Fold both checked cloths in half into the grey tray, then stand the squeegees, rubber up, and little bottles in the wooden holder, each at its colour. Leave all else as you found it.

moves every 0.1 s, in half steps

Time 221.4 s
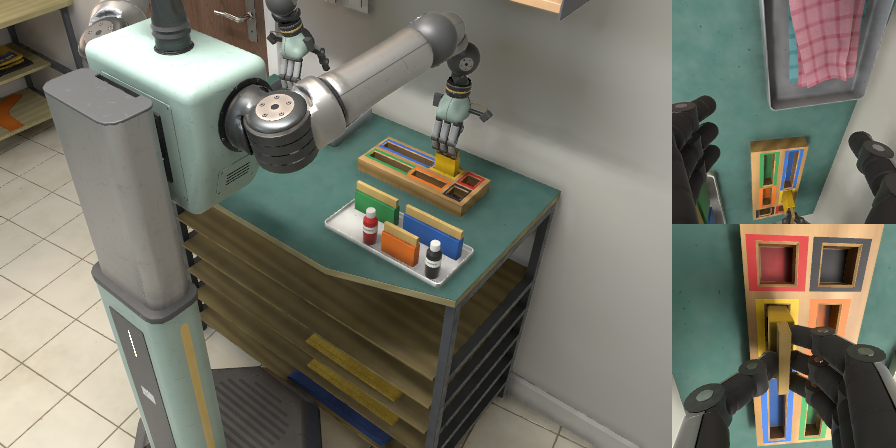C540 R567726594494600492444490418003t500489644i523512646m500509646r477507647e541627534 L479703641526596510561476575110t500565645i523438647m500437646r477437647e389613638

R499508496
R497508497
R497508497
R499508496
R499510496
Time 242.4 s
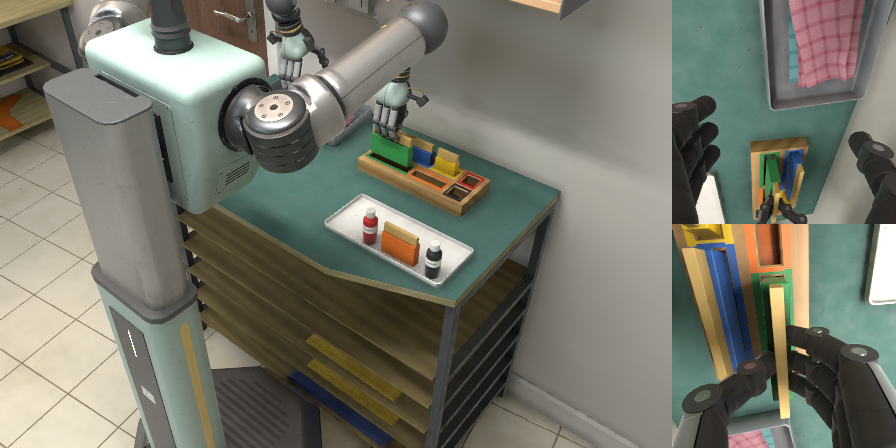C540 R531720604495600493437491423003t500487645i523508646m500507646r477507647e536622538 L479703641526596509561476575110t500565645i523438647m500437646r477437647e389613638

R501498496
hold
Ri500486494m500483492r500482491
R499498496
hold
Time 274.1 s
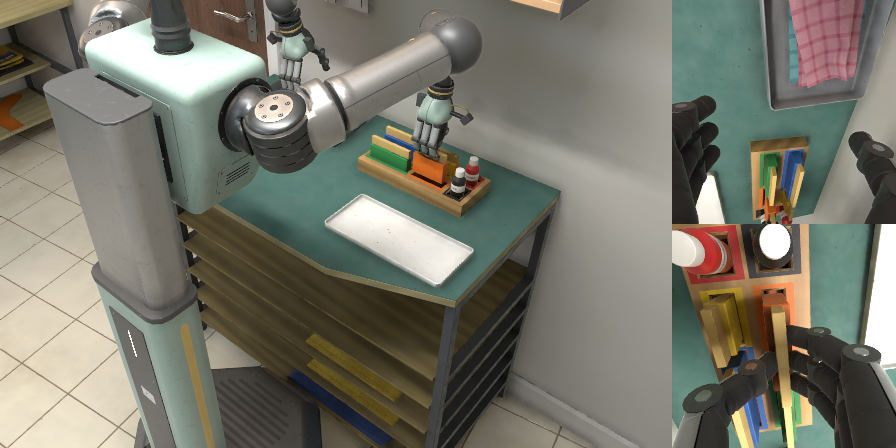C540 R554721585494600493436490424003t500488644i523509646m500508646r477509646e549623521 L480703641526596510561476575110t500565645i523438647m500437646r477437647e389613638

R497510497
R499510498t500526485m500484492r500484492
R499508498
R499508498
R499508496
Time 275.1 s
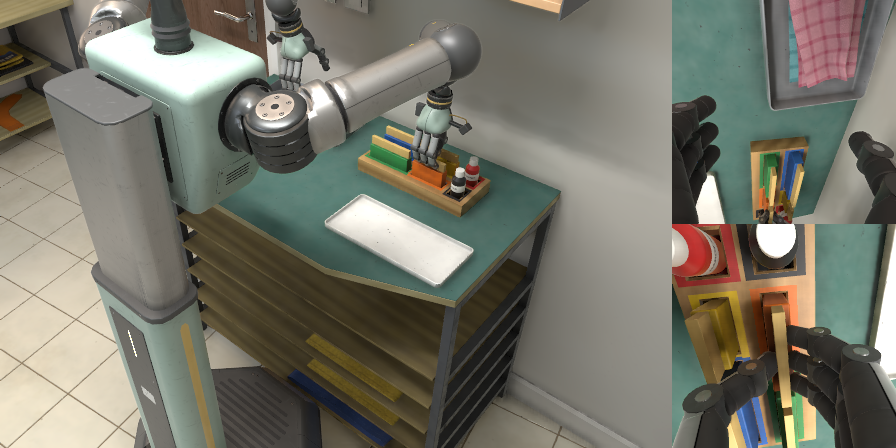C540 R554727585494600493436490424003t500488644i523509646m500508646r477508646e549627522 L479703641526596510561476575110t500565645i523438647m500437646r477437647e389613638

R499508498
R498508499
R497506497
hold
hold
hold
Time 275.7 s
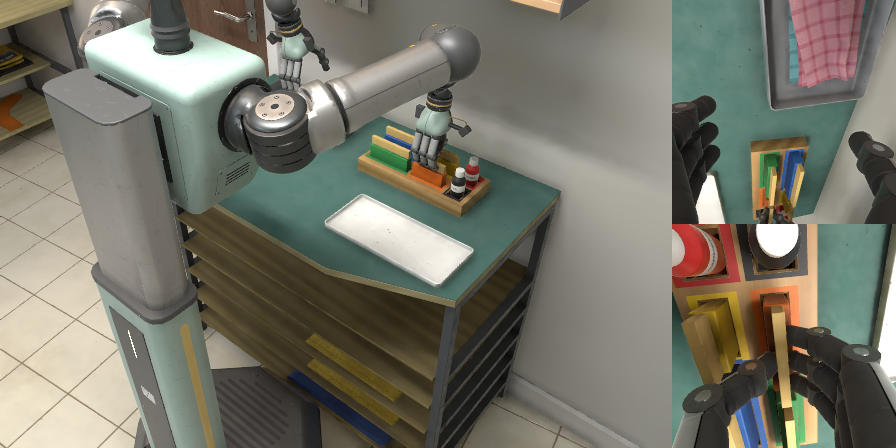C540 R554729585494600493435491424003t500488644i523509646m500508646r477508646e549628522 L479703641526596510561476575110t500565645i523438647m500437646r477437647e389613638

R499498498
hold
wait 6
R497502497t500519491i500490496m500488495r500489495
R497504497t500506498i500497499m500496499r500497499
Rt500499500i500501500m500501500r500501500
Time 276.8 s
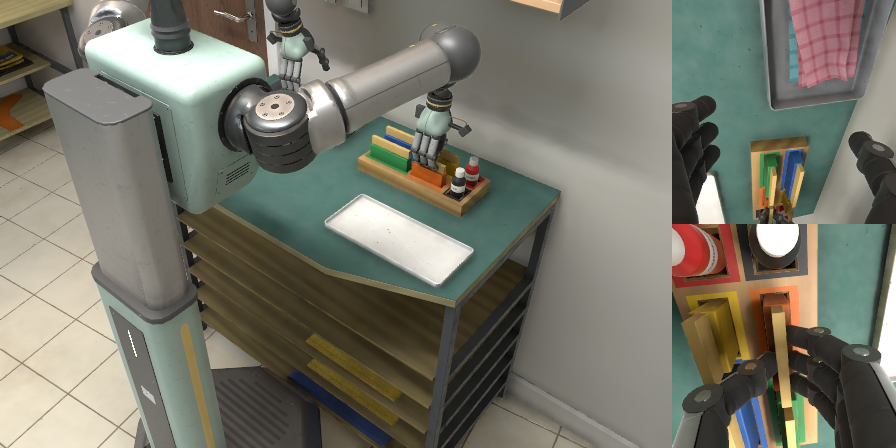C540 R554729585494600493436491424004t500487644i523509646m500509647r477509646e549628522 L479703641526596510561476575110t500565645i523438647m500437646r477437647e389613638

hold
Ri500501500m500501500r500501500
Rt500499500i500501500m500501500r500501500
Rt500497500i500503500m500503500r500503500
R497498497t500492500i500509500m500510500r500509500
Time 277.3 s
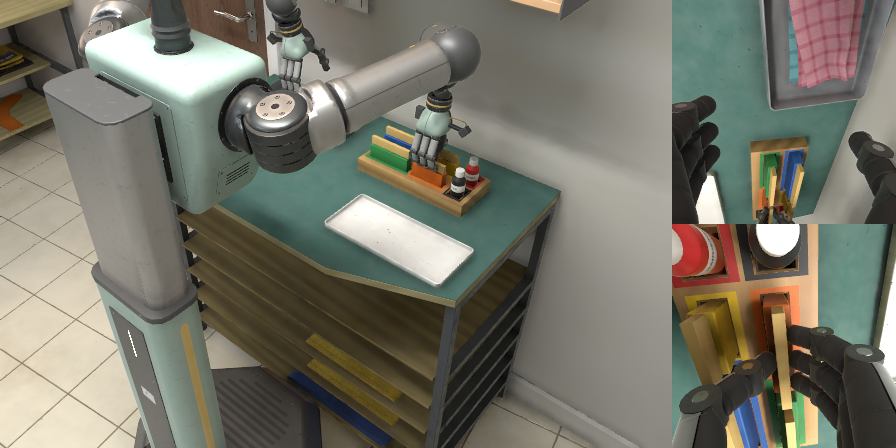C540 R554729585494600493436490424009t500485645i523511646m500511647r477511646e549628522 L480703641526596509561476575110t500565645i523438647m500437646r477437647e389613638

R497480497t500488500i500511500m500512500r500511500
R494460491t500491500
R478444473502500499500t500496500m500505500
R462438452505500497500e517454446
R447446433505500495500e517448431
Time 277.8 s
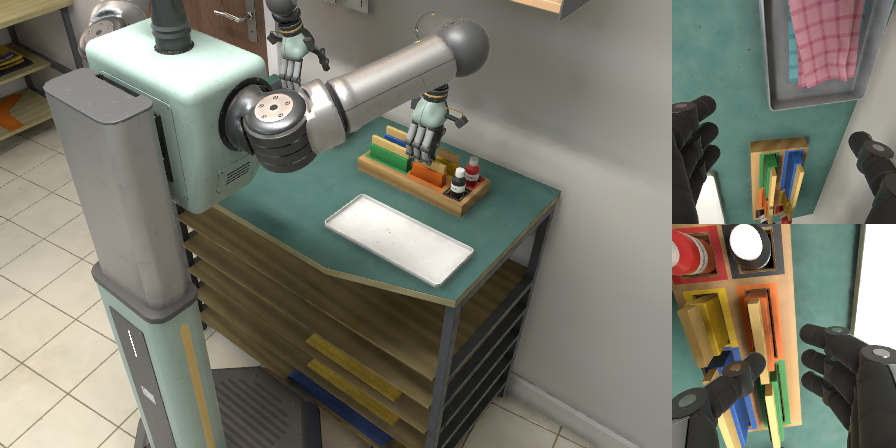C540 R550719580495600495435493424029t500475645i523522646m500522647r477522646e552620514 L480703641526596509561476575110t500565645i523438647m500437646r477437647e389613638

R438460423505498495500r500501500e516462429
R439466425505498497500e515474432
R446470436505500497500
R458478451
R473486468502500499500
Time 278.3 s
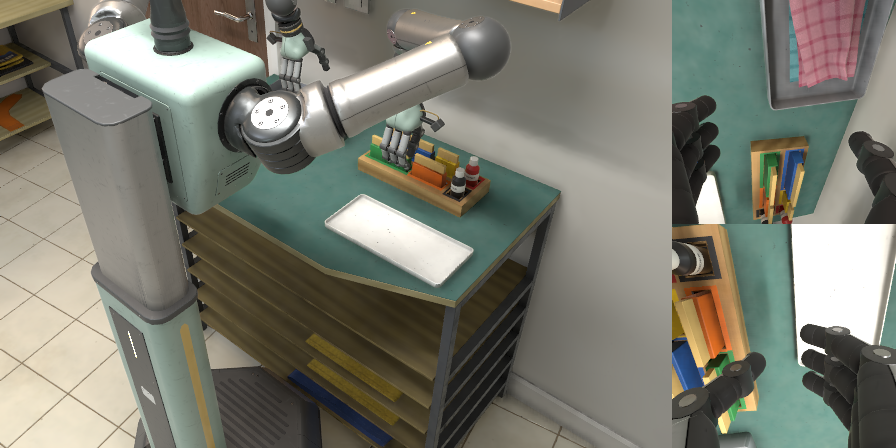C540 R535710562500600500436500424029t500476645i523522646m500522647r477522647e555613496 L479703641526596510561476575110t500565645i523438647m500437646r477437647e389613638

R485492483
hold
hold
hold
hold
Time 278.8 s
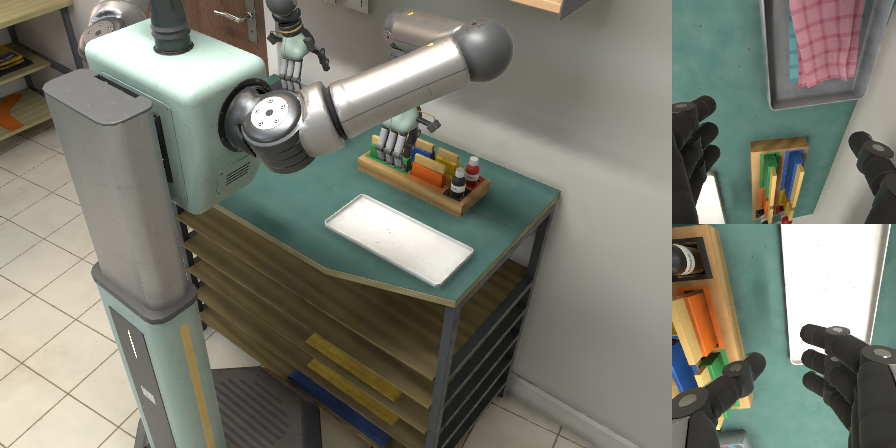C540 R533709560500600500436500423029t500476645i523522646m500522647r477523647e555613494 L480703641526596510561476575110t500565645i523438647m500437646r477437647e389613638

hold
R499498496
hold
hold
hold
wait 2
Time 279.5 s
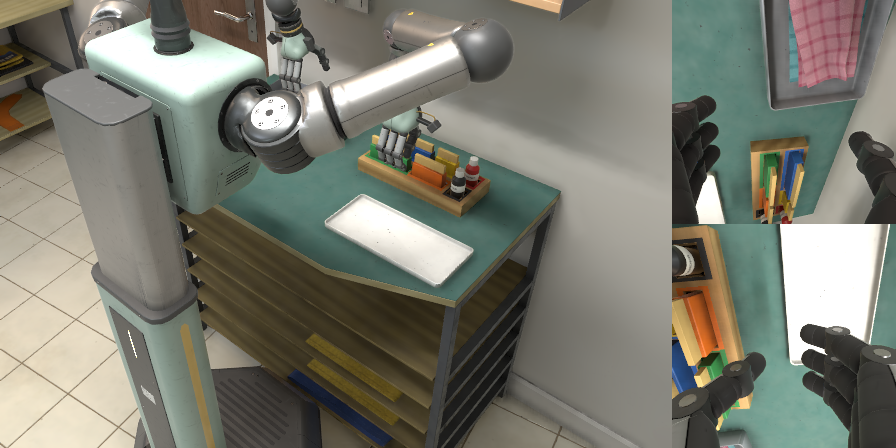C540 R533709560500600500436500423029t500476645i523522646m500522647r477523647e555613494 L480703641526596510561476575110t500565645i523438647m500437646r477437647e389613638

hold
hold
hold
hold
hold
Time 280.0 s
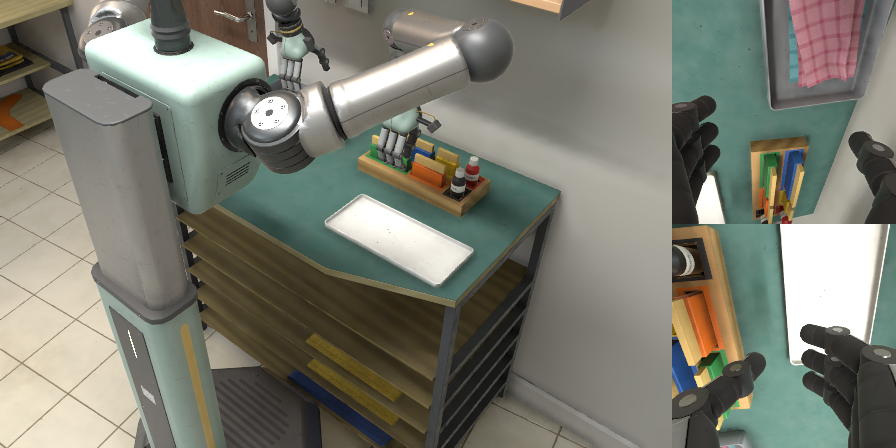C540 R533709560500600500436500423029t500476645i523522646m500522647r477522647e555613494 L480703641526596510561476575110t500565645i523438647m500437646r477437647e389613638

done
